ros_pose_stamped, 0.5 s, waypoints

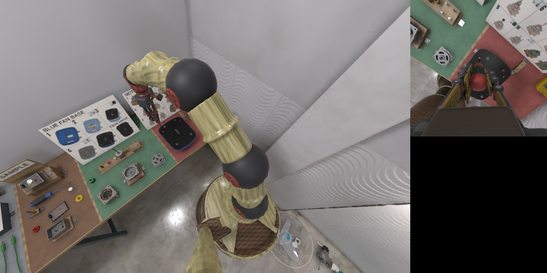R 620 291 1056, 0 0 -100, 89 -46 0, 28. Camera 42 174 1704, 47 -16 -87, -32 -95 0
pose: {position: {x: 0.6200, y: 0.2910, z: 1.0557}, orientation: {x: -0.854, y: -0.521, z: 0.001, w: 0.001}}
gripper: {position: 0.0278}

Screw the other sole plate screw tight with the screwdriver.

pose: {position: {x: 0.6179, y: 0.2898, z: 1.0555}, orientation: {x: -0.401, y: -0.916, z: 0.001, w: 0.000}}
gripper: {position: 0.0000}
